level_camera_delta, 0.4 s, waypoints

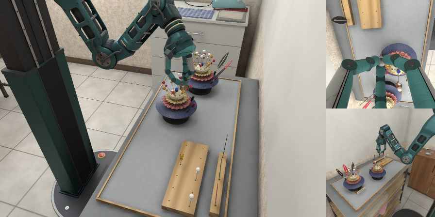R 61 428 676, 11 98 -15, -60 19 78, 7, tips 0 -11 152, 11 7 152, -10 6 152. Base. Camera 675, -1 63 78, 100 1 0

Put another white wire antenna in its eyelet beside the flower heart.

R460501585500491489493t500509495i488492493m513492492 B500500500
